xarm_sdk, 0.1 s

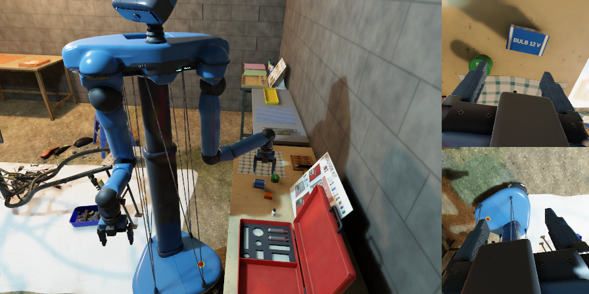R 303 -285 93, 0 0 -100, -34 -94 0, 94. L 116 523 87, 0 0 -100, -60 -80 0, 90. Base. Camera 1137 -244 980, -77 37 -51, 42 91 2
right.set_servo_cartesian([303.5, -285.0, 93.0, 180.0, 0.1, -20.0])
right.set_gripper_position(850)
left.set_servo_cartesian([116.4, 522.9, 87.4, 179.7, 0.0, -36.9])
left.set_gripper_position(815)
base.move(0.0, 0.0, 0.0)

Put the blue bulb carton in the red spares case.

right.set_servo_cartesian([298.9, -284.8, 94.6, 180.0, -0.1, -19.9])
left.set_servo_cartesian([111.7, 523.4, 88.0, 179.9, -0.3, -36.9])
base.move(-6.2, -25.4, -3.1)
